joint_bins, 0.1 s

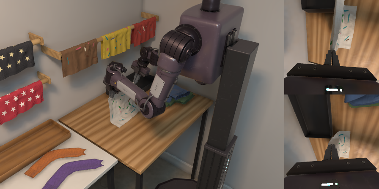R joints 0 -9 -7 98 18 -82 80, 509 -131 984, 28 14 -95, -96 6 -28, 2. L joints 12 4 -14 89 -49 -79 -30, 522 85 984, 27 -11 -96, -96 5 -28, 2. Torso joints 944. Base. Camera -330 1049 1822, 47 -70 -54, -82 -57 3

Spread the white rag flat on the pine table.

130 130 131 121 113 130 142 0 131 129 125 120 131 132 127 0 128 128 128 128
